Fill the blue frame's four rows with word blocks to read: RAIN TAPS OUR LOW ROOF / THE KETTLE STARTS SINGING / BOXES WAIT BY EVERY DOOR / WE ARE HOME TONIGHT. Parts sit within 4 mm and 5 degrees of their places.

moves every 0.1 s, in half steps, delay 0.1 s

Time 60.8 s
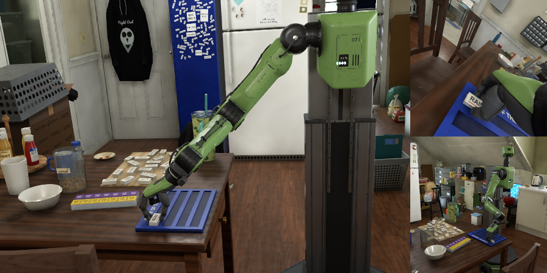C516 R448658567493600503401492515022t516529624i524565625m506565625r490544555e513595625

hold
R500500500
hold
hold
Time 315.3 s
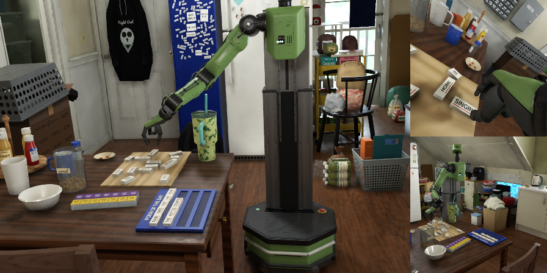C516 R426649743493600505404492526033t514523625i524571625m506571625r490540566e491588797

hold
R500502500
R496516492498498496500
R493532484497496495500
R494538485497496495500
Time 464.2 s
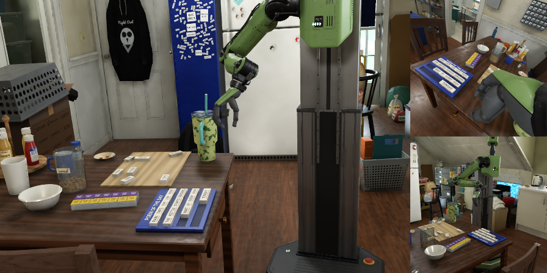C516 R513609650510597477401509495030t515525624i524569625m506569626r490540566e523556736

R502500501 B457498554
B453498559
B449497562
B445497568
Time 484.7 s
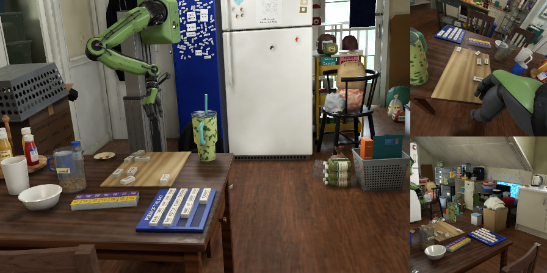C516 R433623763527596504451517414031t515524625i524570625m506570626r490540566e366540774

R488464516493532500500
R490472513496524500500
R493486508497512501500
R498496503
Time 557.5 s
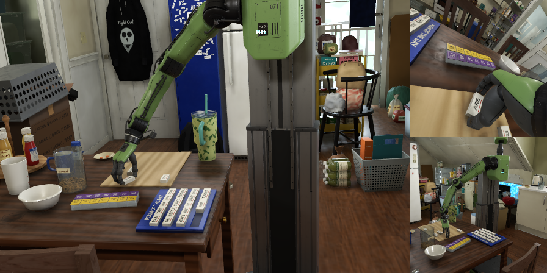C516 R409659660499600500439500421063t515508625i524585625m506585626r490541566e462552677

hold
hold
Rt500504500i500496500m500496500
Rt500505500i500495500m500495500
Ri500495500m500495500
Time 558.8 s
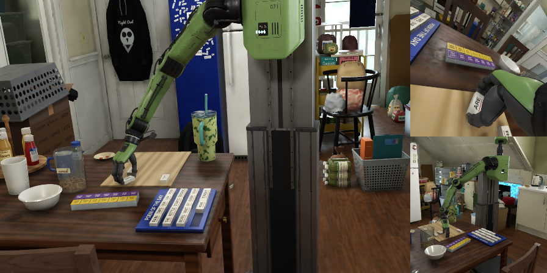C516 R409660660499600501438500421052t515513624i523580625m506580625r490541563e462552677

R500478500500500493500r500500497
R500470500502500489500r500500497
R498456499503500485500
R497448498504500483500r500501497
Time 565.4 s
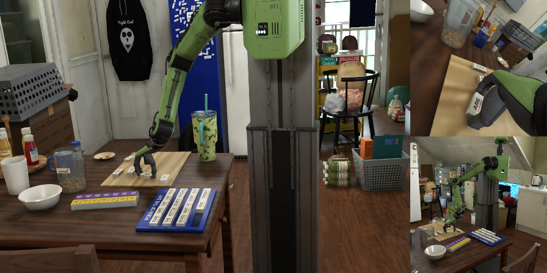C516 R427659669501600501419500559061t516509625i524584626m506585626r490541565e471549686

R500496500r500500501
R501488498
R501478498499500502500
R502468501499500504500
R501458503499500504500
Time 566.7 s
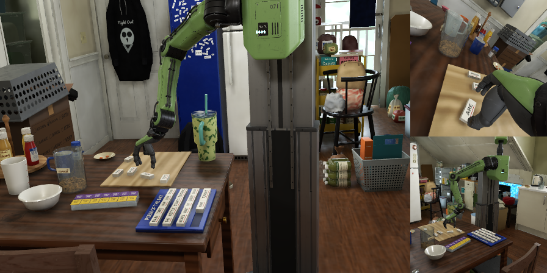C516 R427649667496600500419497559060t515509625i524584626m506584626r490540566e464539688

R476472403489486505500t500510500i500495500m500494500
R475464393489484505500t500503500i500496500m500496500
R478458395490486508500t500503500
R481454394490486508500t500502499i500496499m500496499r500500499
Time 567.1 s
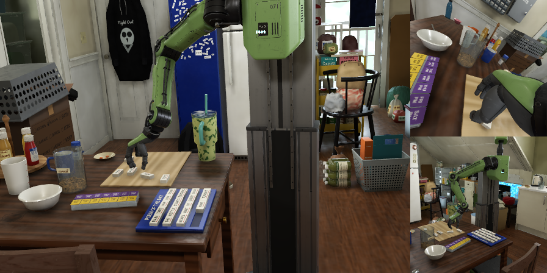C516 R422643648493600493414498551037t515521625i524573626m506573626r490540566e458539684

R483450395490484508500t500502500i500499500m500499500r500500499
R486446397488484507500r499500500
R489446404490484508500r500500501
R493452419491488506500
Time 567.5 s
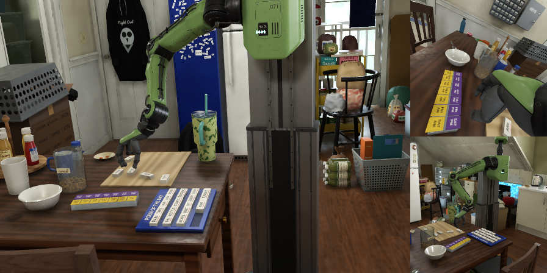C516 R419633627489598485409496542032t515523624i524570625m506570626r490540566e452538678

R496460440494490506500
R499476468
R499490487497498501500
hold
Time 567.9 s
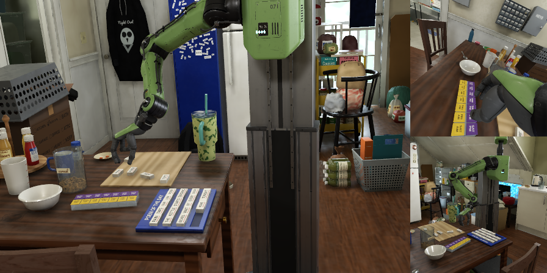C516 R418625614487597480407494536032t515524625i524570626m506571626r490540566e448536674

hold
hold
hold
B500500495
B499500481
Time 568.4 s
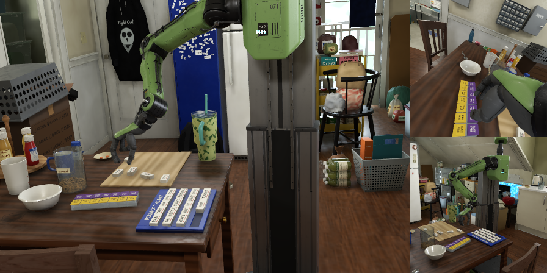C516 R417625613487597479407495536032t515524625i524570626m506571626r490540566e447536674

R501500503 B499500462
B498500448
B498500448
B498500460
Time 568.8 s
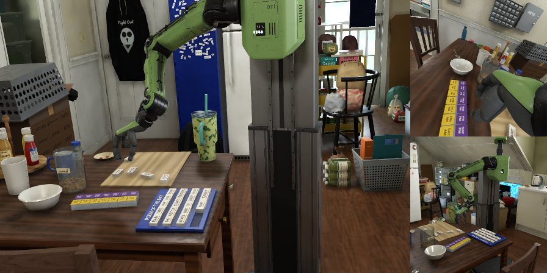C516 R417625626485597481410495544032t515524625i524570626m506571626r490540566e452536683

B499500480
hold
R499500493
hold
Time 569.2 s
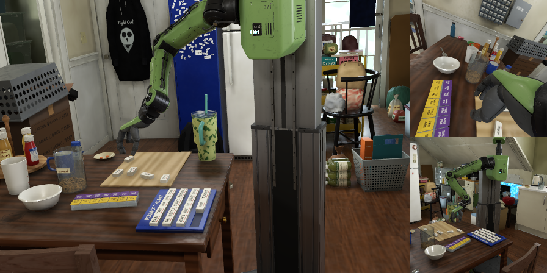C516 R417625638483597481414495551032t515524625i524570626m506571626r490540566e456536692

hold
hold
hold
hold
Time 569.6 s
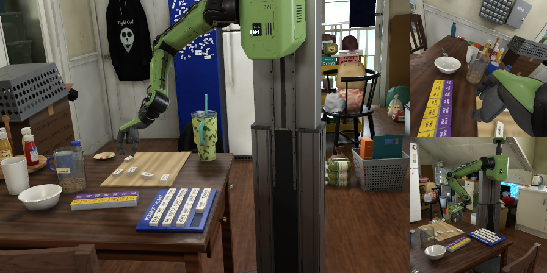C516 R417625637483597481414495550032t515524625i524570626m506571626r490540566e457536691

R498510499502492496500t500499500
R495520502501482492500
R493530506502472490500
R492534507503466488500
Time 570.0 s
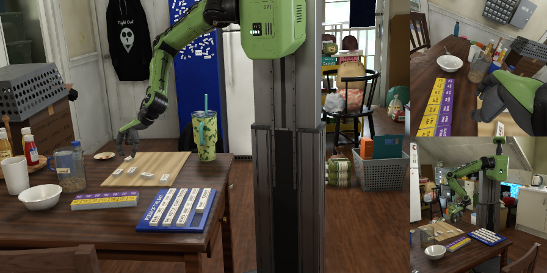C516 R417627637487597481411497545033t515523625i524570626m506571626r490540566e457536692

R494534508503462488500
R494532508501460487500
R497530512501460487500
R498528514502462490500
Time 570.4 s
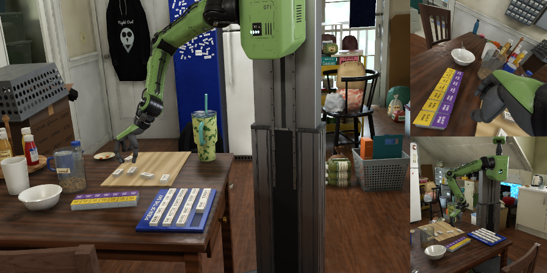C516 R416634638500598481402504521033t515523625i524570626m506571626r490540566e455533692

R499524517502462490500
R500520520501462492500
R503518523501462492500
R503516523499460493500
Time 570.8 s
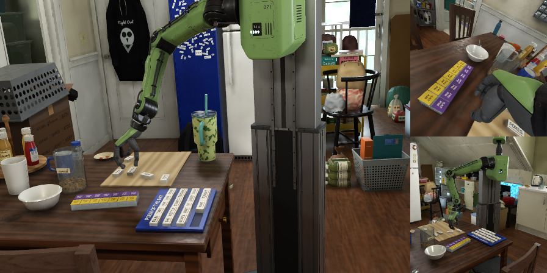C516 R416639642512598484401511494033t515523625i524570626m506571626r490540566e455531692

R506512527499460493500
R507508529500460496500
R508506532500462496500
R509506535497462497500
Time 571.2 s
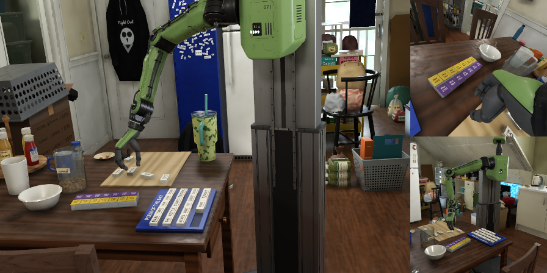C516 R417642648520597489407515466033t515523625i524570626m506571626r490540566e454530693

R510504537496460498500
R511500540496460500500
R512498542497460501500
R515500544498462505500
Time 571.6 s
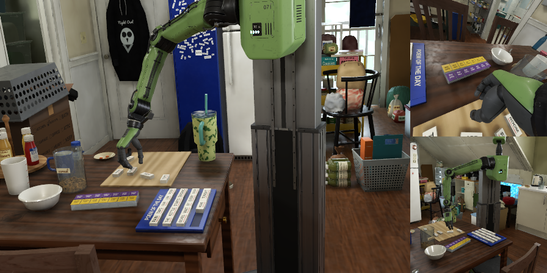C516 R419643655524597493421516441033t515523625i524570626m506571626r490540566e455529694

R517508549498462510500
R523516552501466513500
R524526544506478516500
R523534528509490515500
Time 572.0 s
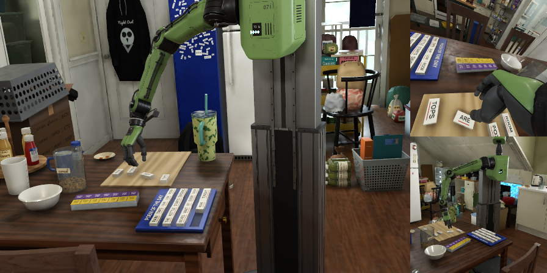C516 R422644666519598498438511422033t515523625i524570626m506571626r490540566e459531696

R514526513506498511500
hold
hold
hold
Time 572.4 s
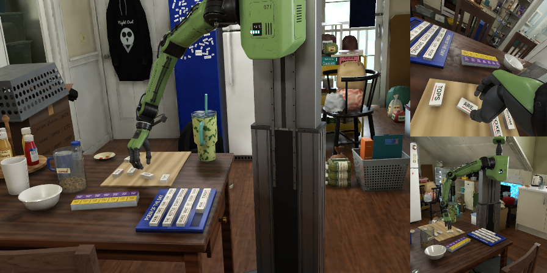C516 R425649670511599502441509420033t515523625i524570626m506571626r490540566e464536698

hold
R509516495499500506500
R515532491497500512500
R514538493497500512500
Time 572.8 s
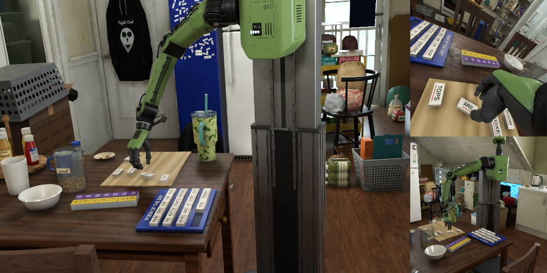C516 R425650669510599502441508420033t515523625i524570626m506571626r490540566e465537698

R506532496498500510500
R501526498499500508500
R500522500499500506500
R500516500500500504500
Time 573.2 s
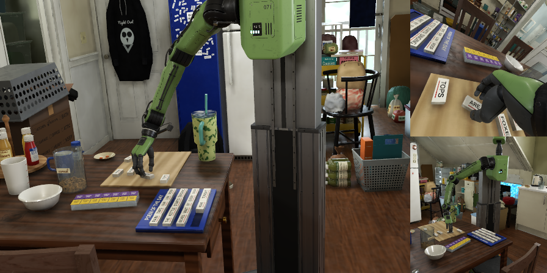C516 R427658668502600500440501420033t515523625i524570626m506571626r490540566e473547697

R500510500498500504500
R500504500499500502500
hold
R501500498
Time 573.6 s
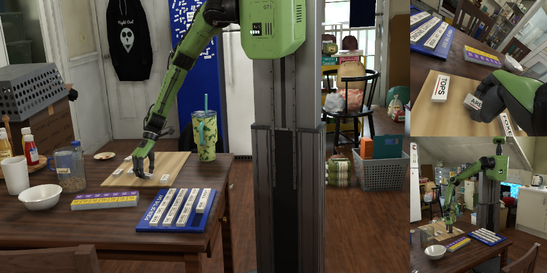C516 R427659668500600500440500420033t515523625i524570626m506571626r490540566e474548696

hold
Rt500505500i500495500m500495500
Rt500506500i500494500m500494500
Rt500506500i500494500m500494500
Rt500503500i500494500m500494500
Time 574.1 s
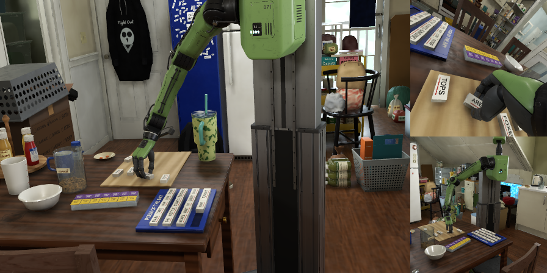C516 R427660668500600500440500420024t515527625i524565626m506565626r490540566e474548696

Rt500504499i499498499m500498499r500500499
Rt501509497i499496498m500496497r500500498
Rt501515496i499495498m500495497r500500497
Ri499494498r500500497
Rm500494498r500500497
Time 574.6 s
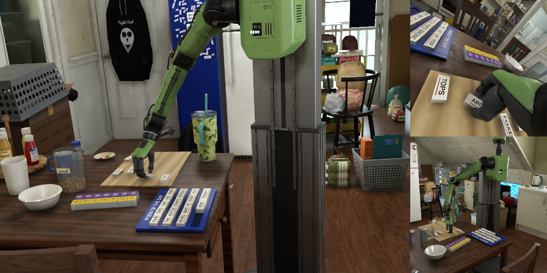C516 R427660668500600500440500420022t515528624i524565625m506565625r490540564e474548696

R500494500501500498500r500500497
R500488500502500496500r500500497
R500478500501500494500
R497470501502500490500r500501497
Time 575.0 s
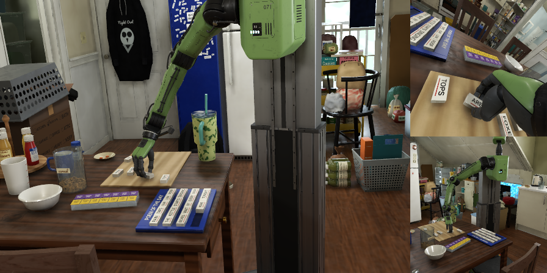C516 R427658668501600500440501420022t515528624i524564625m507565625r490540561e473547697

R496456498504500486500
R501450494504500480500
R518456480496504474500r500501498
R539468462488510473500
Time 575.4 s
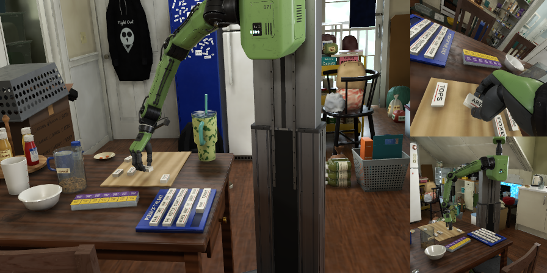C516 R427651668511599503440509420022t515528624i524564625m507565625r490541558e465537698

R562488449487520475500
R579502445490526478500
R589508443491530481500
R589508443490532483500
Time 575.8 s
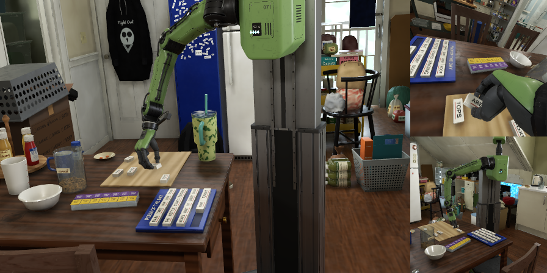C516 R439647658528596493433514427022t515528624i524564625m507565625r490542556e465533700

R586504440492534483500
R585498437492534483500
R581492436494534484500
R577486436494534484500
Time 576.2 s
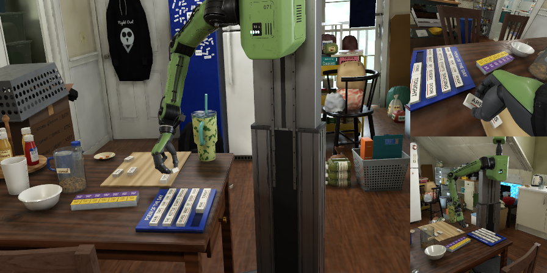C516 R457648646536591480420519444022t515528624i524564625m507565625r490542556e475538704

R571480433494534484500
R569474434494534484500
R564466435494534484500
R559460437494532484500
